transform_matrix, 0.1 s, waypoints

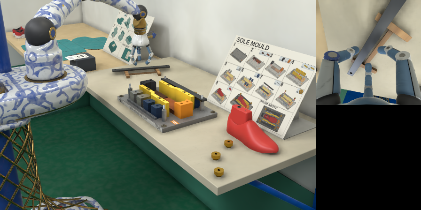R 615 250 882, 4 10 -99, -33 -94 -10, 50, tips 0 -33 146, 29 17 147, -29 17 147. Base. Camera -334 -1479 1487, 48 78 -40, 85 -52 -1
matrix: 0.942 -0.332 0.040 0.615 -0.335 -0.937 0.096 0.250 0.006 -0.104 -0.995 0.882; gripper: 0.050; thumb: 0.000 -0.033 0.146; index: 0.029 0.017 0.147; middle: -0.029 0.017 0.147
base: 0.000 0.000 0.000

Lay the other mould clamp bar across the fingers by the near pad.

matrix: 0.943 -0.332 0.041 0.614 -0.334 -0.938 0.096 0.251 0.006 -0.104 -0.995 0.868
